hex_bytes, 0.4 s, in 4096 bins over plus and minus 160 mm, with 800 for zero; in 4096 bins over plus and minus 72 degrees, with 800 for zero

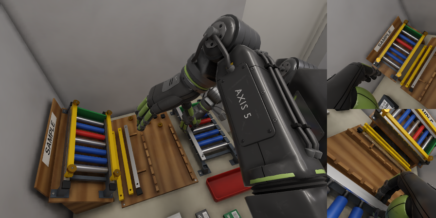R 81 700 564, -9 99 5, -95 -7 -29, 12, tips 15 33 124, 24 60 125, 6 60 125, -11 43 56, -22 41 51. L -9 322 292, 0 100 0, 99 0 -13, 96, tips 15 12 123, 21 -106 124, 4 -106 125, -13 -107 122, -28 -104 102. Base. Camera 782, -5 70 72, 100 6 0

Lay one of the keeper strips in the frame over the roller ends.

80F7EF83D807816800FFF800800800800800800800800800800800800800800800800800800800800800000800800800800800800800800800800800800800800800800800800
